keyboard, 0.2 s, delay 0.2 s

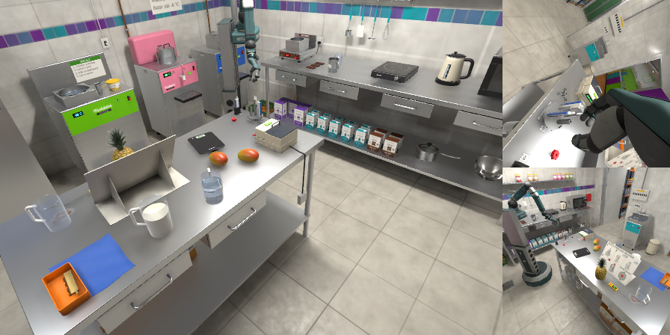R -28 678 1960, -36 90 -25, 57 0 -82, 27, tips 15 25 125, 21 68 125, 4 68 125. Base. Camera 1823, -3 59 81, 100 5 0

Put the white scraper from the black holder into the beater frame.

B -52 -2 3.9
